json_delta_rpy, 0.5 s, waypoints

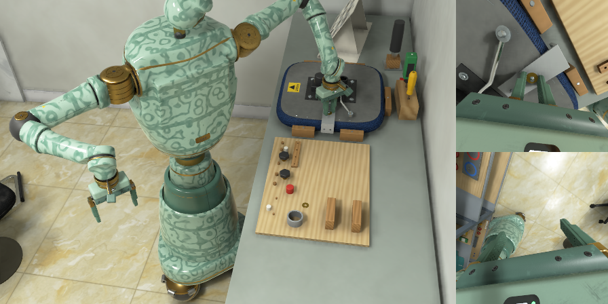R 358 -407 202, -1 0 -100, 0 -100 0, 110. L 212 538 78, 1 0 -100, -4 -100 0, 23. Base. Camera 1500 -602 1367, -67 35 -66, 51 86 -6

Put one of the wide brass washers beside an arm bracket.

{"right": {"position": {"x": 0.1, "y": 0.1, "z": 0.0}}, "left": {"position": {"x": 0.3, "y": 0.1, "z": 0.7}, "rotation": {"roll": 0.0, "pitch": -0.1, "yaw": 0.0}, "grip": 0.31}, "base": {"forward": -0.1, "left": 0.1, "turn_left": 0.0}}
